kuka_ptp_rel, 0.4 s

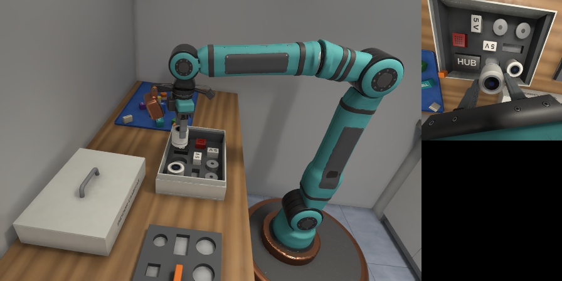R joints -17 -7 105 0 82 -16, 560 152 982, 0 -1 -100, -55 84 -1, 53. Base. Camera 322 850 1442, 16 -82 -55, -96 -26 12

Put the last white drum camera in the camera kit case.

PTP_REL {A1 0.10, A2 0.06, A3 0.34, A4 0.00, A5 -0.41, A6 -0.10}
GRIP(47.1)
